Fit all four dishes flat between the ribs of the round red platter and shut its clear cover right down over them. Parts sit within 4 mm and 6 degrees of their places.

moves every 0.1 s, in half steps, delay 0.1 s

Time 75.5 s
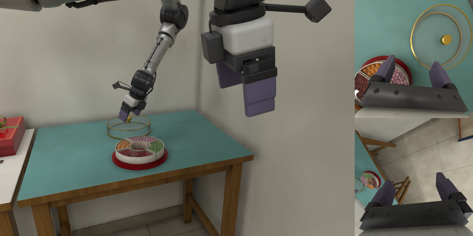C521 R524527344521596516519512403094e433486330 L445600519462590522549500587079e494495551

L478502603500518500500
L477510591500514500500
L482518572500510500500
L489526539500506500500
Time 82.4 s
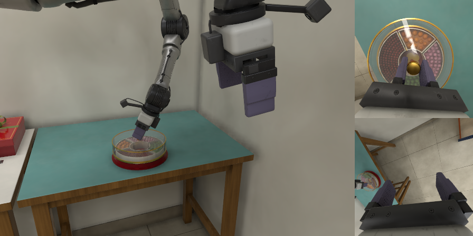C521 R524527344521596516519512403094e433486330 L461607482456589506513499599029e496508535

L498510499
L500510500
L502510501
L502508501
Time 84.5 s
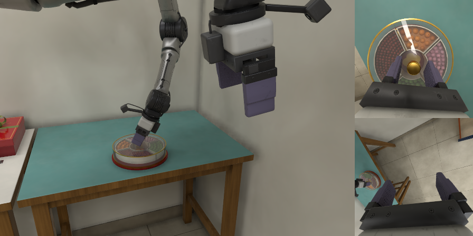C521 R524527344521596516519512403094e433486330 L461612482456589506513500599052e495509533

L510434503
L526426506e539462535
L539426511e548456533
L548438511
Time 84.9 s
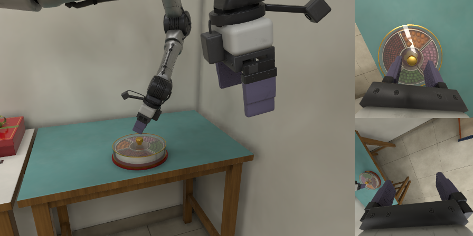C521 R524527344521596516519512403094e433486330 L463598483456590506513500599052e500503540

L548452511500500500500
L542466510
L531478509
L516490504
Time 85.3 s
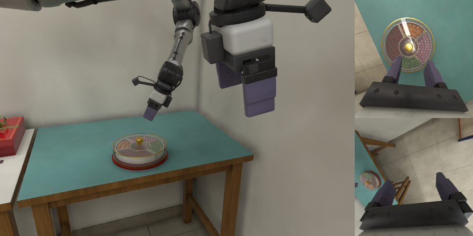C521 R524527344521596516519512403094e433486330 L473586485456590506513500599052e509495545

L506496501
hold
hold
hold
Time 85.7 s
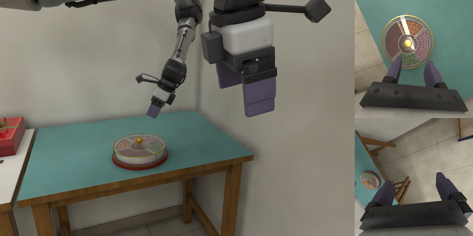C521 R524527344521596516519512403094e433486330 L475585486456590506513500599052e510493546

hold
hold
hold
hold
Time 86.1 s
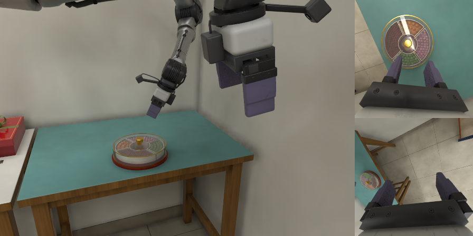C521 R524527344521596516519512403094e433486330 L475585486456590506513500599052e510493546

hold
hold
hold
hold
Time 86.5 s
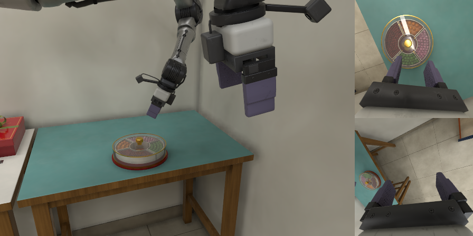C521 R524527344521596516519512403094e433486330 L475585486456590506513500599052e510493546

done
